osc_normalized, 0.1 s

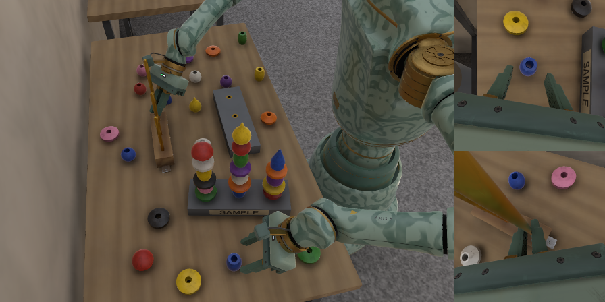R 697 17 81, 44 47 -77, 73 -69 -1, 9. L 470 464 62, 63 -6 -77, -11 -99 -1, 54. Base. Camera 529 777 826, -3 -62 -78, -100 6 0

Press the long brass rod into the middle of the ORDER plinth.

[-0.003, 0.000, 0.052, 0.000, 0.000, 0.000, 1.00, 0.000, 0.000, 0.000, 0.000, 0.000, 0.000, 0.01, 0.000, 0.000, 0.000]
